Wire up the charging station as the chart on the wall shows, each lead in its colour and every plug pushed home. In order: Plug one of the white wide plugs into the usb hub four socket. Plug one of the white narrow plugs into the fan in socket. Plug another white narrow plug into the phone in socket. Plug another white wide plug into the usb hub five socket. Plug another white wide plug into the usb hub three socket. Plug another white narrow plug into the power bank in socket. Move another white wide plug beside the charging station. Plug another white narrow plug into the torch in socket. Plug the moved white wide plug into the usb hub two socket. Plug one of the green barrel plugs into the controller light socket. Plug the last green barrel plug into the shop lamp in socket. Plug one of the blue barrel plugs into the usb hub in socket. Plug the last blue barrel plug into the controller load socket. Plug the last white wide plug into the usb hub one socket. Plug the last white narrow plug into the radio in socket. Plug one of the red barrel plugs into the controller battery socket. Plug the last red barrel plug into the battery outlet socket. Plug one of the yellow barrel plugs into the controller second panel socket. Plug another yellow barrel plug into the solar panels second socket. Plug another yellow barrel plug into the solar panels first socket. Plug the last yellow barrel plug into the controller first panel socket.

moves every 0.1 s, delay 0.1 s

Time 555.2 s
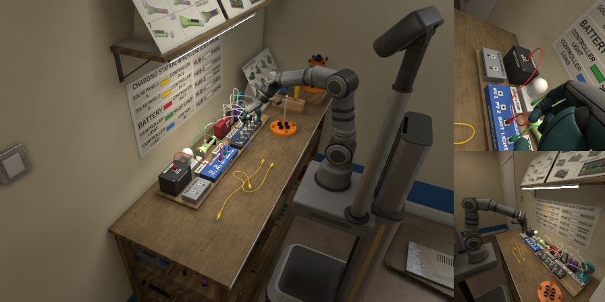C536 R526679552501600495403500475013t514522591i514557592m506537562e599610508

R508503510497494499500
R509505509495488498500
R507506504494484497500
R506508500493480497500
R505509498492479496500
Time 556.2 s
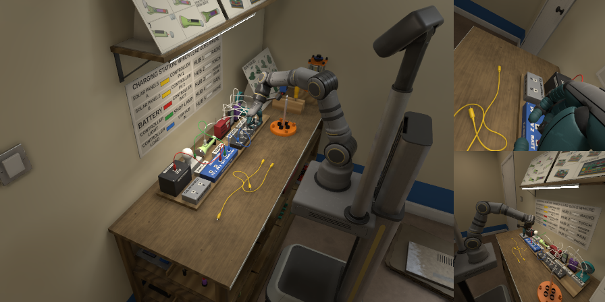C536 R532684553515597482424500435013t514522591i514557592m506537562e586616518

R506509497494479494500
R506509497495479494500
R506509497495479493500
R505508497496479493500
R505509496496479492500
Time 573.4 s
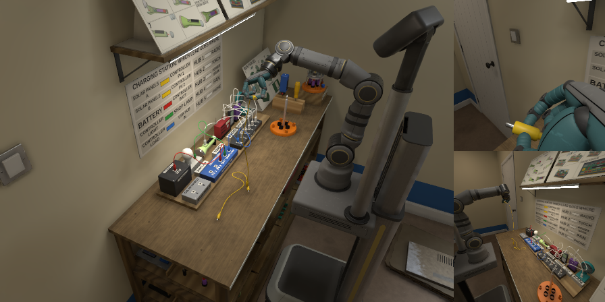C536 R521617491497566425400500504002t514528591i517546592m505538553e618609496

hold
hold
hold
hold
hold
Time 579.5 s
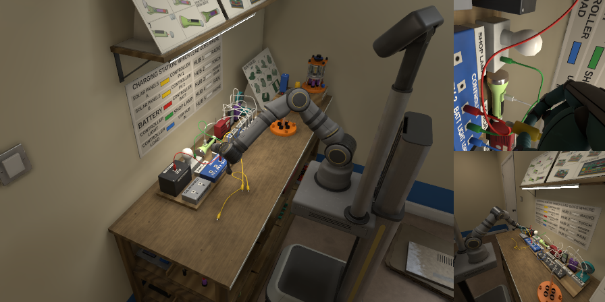C536 R495703536534557575411493546002t515528590i516546592m505538552e564631518

R493537513505500498500t502515492i502486491m500500501e480530504
R495530510t502517490i503484488
R497521507t502513493i502488492
R498512504500500500500
Rt501512494
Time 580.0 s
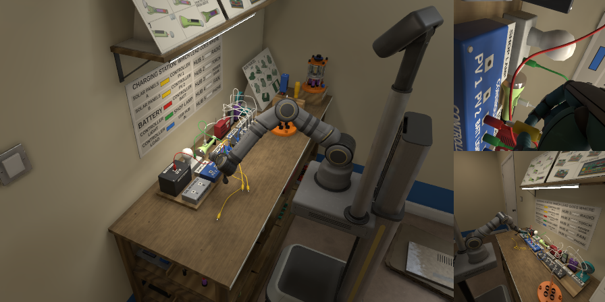C536 R492716540536551578411493546002t515528590i516546592m505538553e555642519

hold
hold
hold
hold
R499508501499500499500
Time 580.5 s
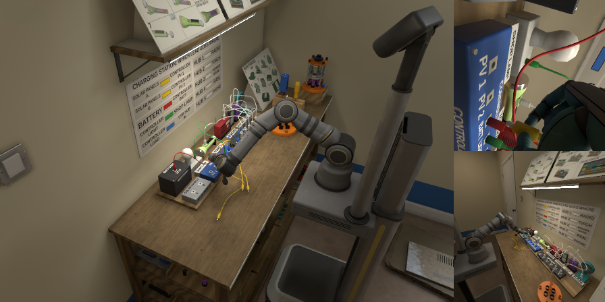C536 R492717541537551578411493546002t515528590i516546592m505538553e555643519

R497516502498500498500
R492519503497500498500
R487516505
R487510506
R490506505
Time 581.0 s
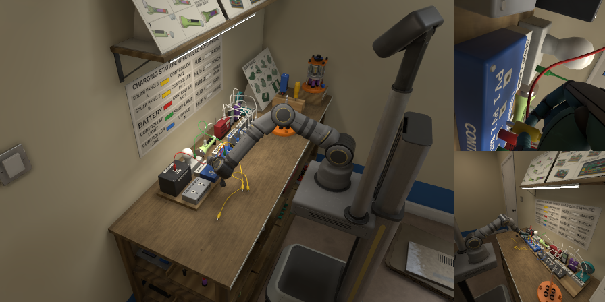C536 R489722541538552577411496546002t515528590i516546592m505538553e553647519

hold
hold
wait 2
R499501502499499500500
R499502503
R499503504
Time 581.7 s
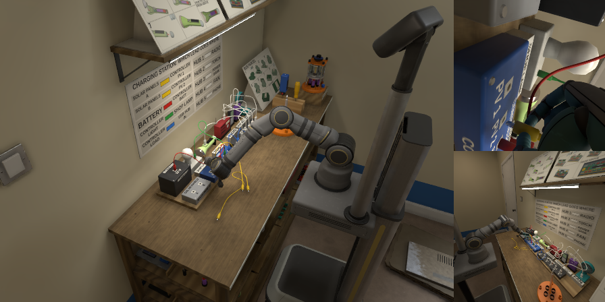C536 R487724542537552577411496546002t515528590i516546592m505538553e551650518

R499502504
R499502504
R500502503
R500502502
R501502501
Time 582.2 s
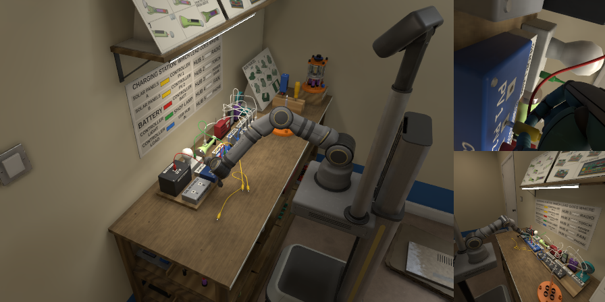C536 R486725544537553577411496545002t514528590i516546592m505538553e551651519

R500503500
R501503499
Rt503514493i503487492
Rt503516492i503485490
Rt503519490i504483488
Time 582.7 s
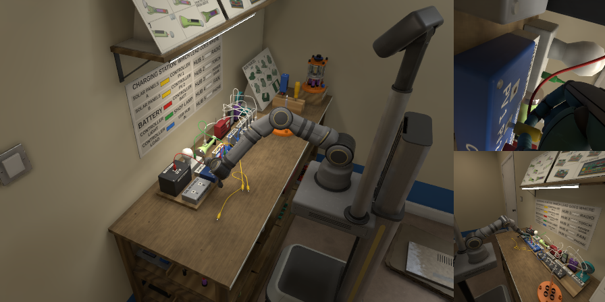C536 R486726543537553577411496545002t514528590i516546592m505538553e551651519

Rt504521488i505481486
Rt504522486i505480484
Rt505524483i506478481
R500502500t505524484
R501503500
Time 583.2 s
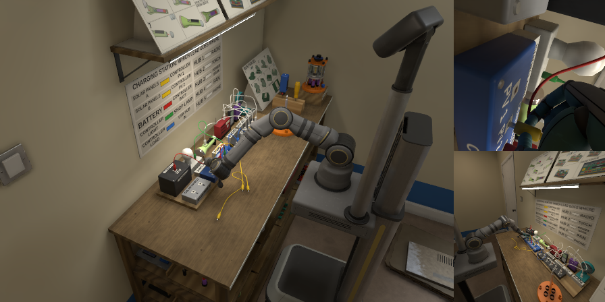C536 R486726544537553577411496545001t513529590i516546592m505538553e551651519

R501504499
R501505499
R501506499
R501507499
R501507499499500500500
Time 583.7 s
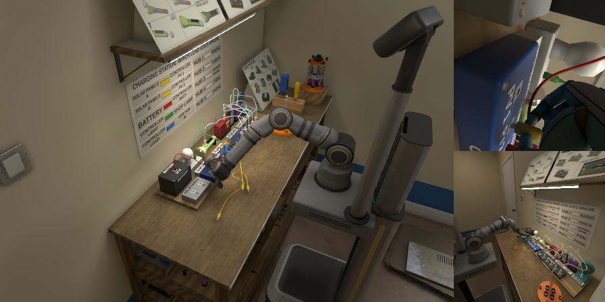C536 R486726543537553577411496546000t513529590i516546592m505538553e551652518

hold
hold
R502505499
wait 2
R502506499
R503508499
R503509498
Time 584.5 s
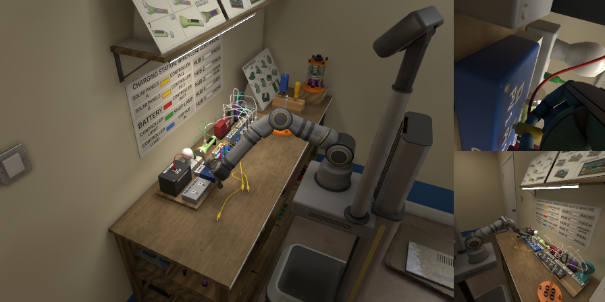C536 R486727543537553576411495546000t512529590i516546592m505538553e551652519

R503510498
hold
hold
R502504499
R501502499
R501500500
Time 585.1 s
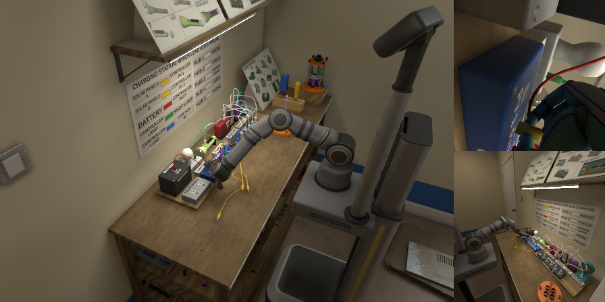C536 R486728543537553576411495546000t512529590i516546592m505538553e550652518

R501498500
R501498500
R501498500
hold
hold
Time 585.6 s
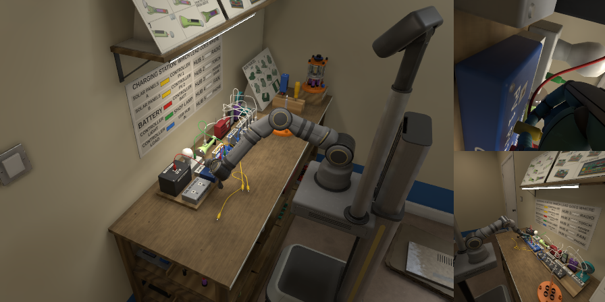C536 R486727544537553576411496546000t514529590i516546592m505538553e551652518

R501500499t504522486i505480484m500500501
R501502499t502512494i502491493m500500503
Rt501498499i500506499m500497506
R500501499t501492501i499511499m500499508
R498499496t501491502i498511500m500499507
R496494492t501492501i498509500
R494484487t500498499i499503500e500497497
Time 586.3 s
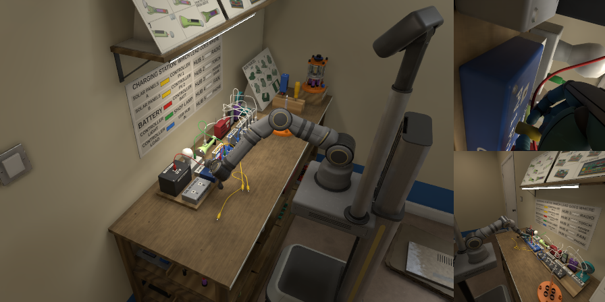C536 R486728543537553576411496546010t514523591i515555591m505536561e551652518

R492473484498500500500t500500499
R493458486496500501500i500499500
R496447491493500502500
R499439495491500502500
R502438498490500503500e526463508
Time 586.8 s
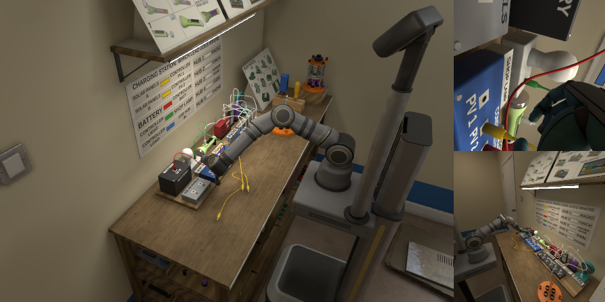C536 R483716537536556574411497546014t514521590i514558591m505536562e553646517

R507442497487500504500
R513450496484500507500
R518463493482500508500
R521475491481501509500
R523485490480501509500
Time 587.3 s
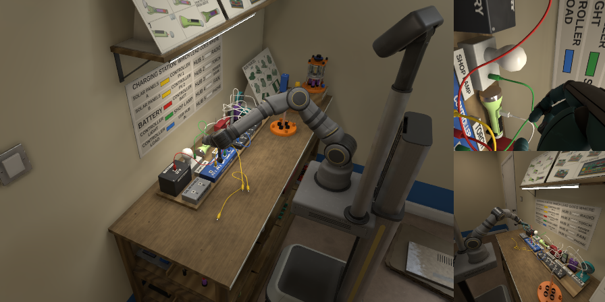C536 R487694535531572562411499545014t514521590i514558591m505536562e566630521

R524489490480501509500
R524491490480500510500e541476504
R524492490480500510500
R524493490480500510500
R524493490480500509500
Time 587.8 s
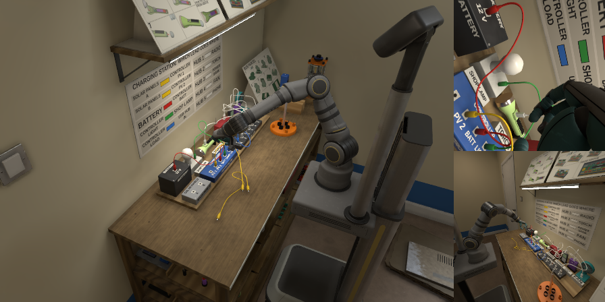C536 R496689529519590539411499545014t514521590i514558591m505536562e583619522

R524492489480500509500
R524493490480500509500e542484478
R523494490481501509500e539489485
R521495492483501508500e536497503
R518495493485500507500e531503517
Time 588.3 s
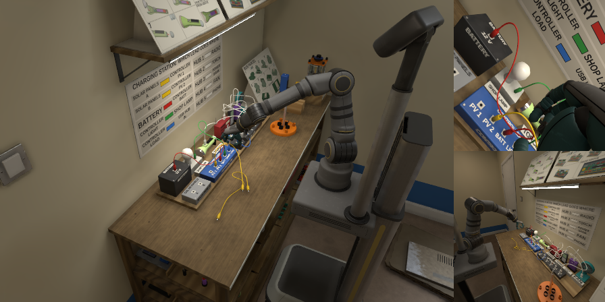C536 R506687524506599511411500546014t514521590i514558591m505536562e600611515

R514495495488500506500
R509496497492500504500
hold
R501499500
hold
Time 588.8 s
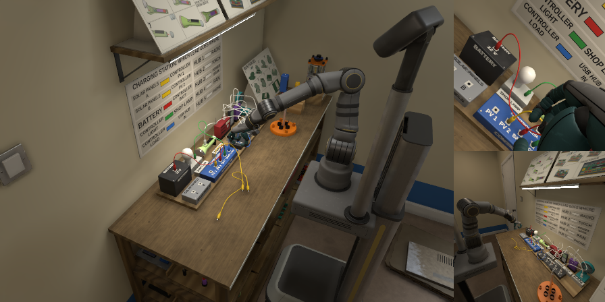C536 R511685520497600496411500546014t514521590i514558591m505536562e610612521

hold
R501502502497498501500t499494500i499506500
R502504504493497503500t498489501i498511500
R504507506489494505500t499488501i499512501
R505509507485492506500i499508501
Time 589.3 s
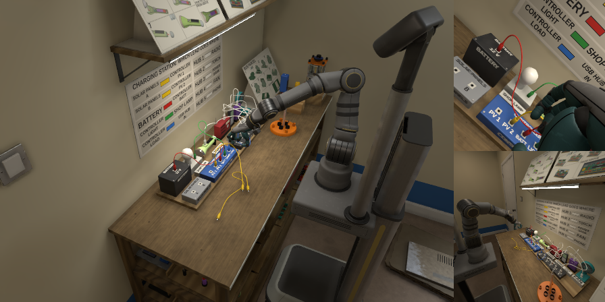C536 R511686521496600491410500544024t513514591i513565591m505536562e611613523

R506511508483491507500t500496501
R506511508482491507500
R506512508482491507500
R506513507482491506500
R506516507482491505500
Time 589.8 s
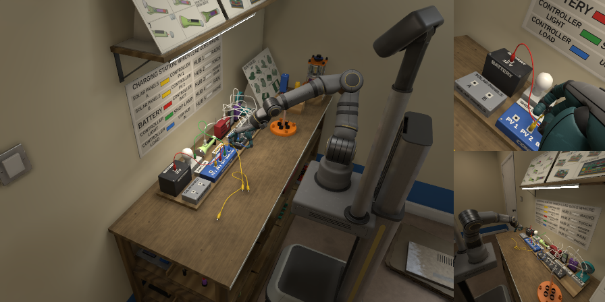C536 R513690523489594467405500532033t513508592i513570592m505536562e619624540

R506518507482490505500
R505521507482490504500
R505523507481490504500
R505525507481491503500
R506527507481491503500
